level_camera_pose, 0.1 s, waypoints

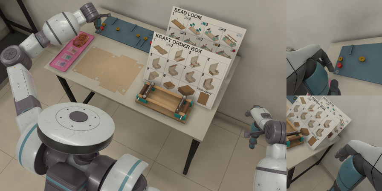R 403 1025 461, -1 100 0, 14 0 99, 119, tips 21 -14 152, 30 130 154, 6 130 155. L -329 1161 1224, 0 100 0, 20 0 -98, 13, tips 24 -34 134, 26 -81 135, 9 -54 93. Base. Camera 2068, -4 85 53, 100 5 0
R601756365499600500514500599119t500500500i500500500m500500500 L418790556500600500520500402013t500500500i500500500m500500500 B500500500

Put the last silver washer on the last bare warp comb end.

R601756365500600500513500599119 L415796562500600500520500402012t501500500i500499500 B499500500
